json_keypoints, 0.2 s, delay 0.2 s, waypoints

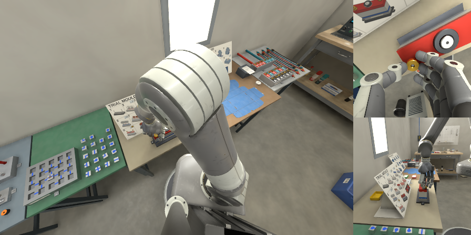R 284 358 137, -1 0 -100, 15 -99 0, 23, tips 0 -23 175, 30 15 176, 0 24 179, -30 15 176. Base. Camera 6 169 860, 51 9 -85, 17 -99 0
{"arm": {"points": [284.9, 357.8, 257.3, 280.9, 379.0, 137.3, 287.5, 336.5, 137.3], "thumb": [0.0, -22.7, 175.3], "index": [30.3, 15.4, 176.3], "middle": [0.0, 23.6, 178.8], "ring": [-30.3, 15.1, 176.3]}, "base": [0.0, 0.0, 0.000]}

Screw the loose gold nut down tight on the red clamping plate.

{"arm": {"points": [287.3, 356.2, 255.3, 287.7, 369.9, 135.3, 287.8, 342.3, 135.3], "thumb": [0.0, -16.7, 173.8], "index": [30.3, 17.1, 177.0], "middle": [0.0, 15.6, 176.2], "ring": [-30.3, 16.2, 176.4]}, "base": [0.4, 0.0, 0.000]}
